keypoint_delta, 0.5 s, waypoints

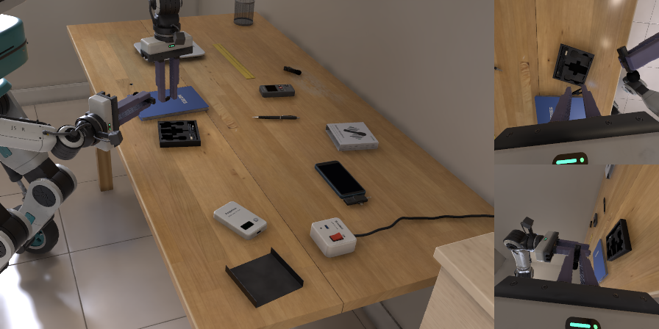R -213 673 1277, 52 0 86, 0 100 0, 14. L -167 712 1386, 0 100 0, -81 0 -59, 25. Base. Camera 817, 4 55 83, 100 -7 0

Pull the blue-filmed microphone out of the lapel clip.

R500500500500514501500486501 L496551473516499525484499473 B500500500
